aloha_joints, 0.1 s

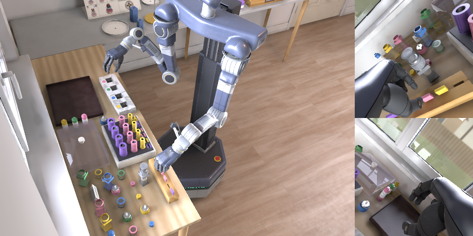R joints 89 -6 -25 139 47 -90 -39, 346 -350 237, 43 -4 -90, 90 -9 43, 42, tips 15 18 124, 24 75 126, 6 75 125, -10 40 66, -22 39 60. L joints 10 23 -2 90 19 -76 -26, 561 201 104, 7 -2 -100, -93 35 -8, 8, tips 15 -30 124, 15 -64 125, 6 -43 74, -10 -40 66, -22 -39 60. Torso joints 589. Base. Camera 1263 762 1442, -55 -39 -74, -64 77 7
[0.169, 0.403, -0.043, 1.572, 0.337, -1.322, -0.453, 0.09, 0.015, -0.030, 0.124, 0.015, -0.064, 0.125, 0.006, -0.043, 0.074, -0.010, -0.040, 0.066, -0.022, -0.039, 0.060, 1.546, -0.105, -0.441, 2.429, 0.824, -1.571, -0.672, 0.44, 0.015, 0.018, 0.124, 0.024, 0.075, 0.126, 0.006, 0.075, 0.125, -0.010, 0.040, 0.066, -0.022, 0.039, 0.060, 0.589, 0.000, 0.000, 0.000]

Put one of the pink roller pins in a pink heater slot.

[0.170, 0.398, -0.043, 1.564, 0.338, -1.309, -0.459, 0.09, 0.015, -0.030, 0.124, 0.015, -0.064, 0.125, 0.006, -0.044, 0.074, -0.010, -0.040, 0.065, -0.021, -0.039, 0.060, 1.546, -0.105, -0.441, 2.429, 0.824, -1.571, -0.672, 0.43, 0.015, 0.018, 0.124, 0.024, 0.075, 0.126, 0.006, 0.075, 0.125, -0.010, 0.040, 0.066, -0.021, 0.039, 0.060, 0.589, 0.000, 0.000, 0.000]
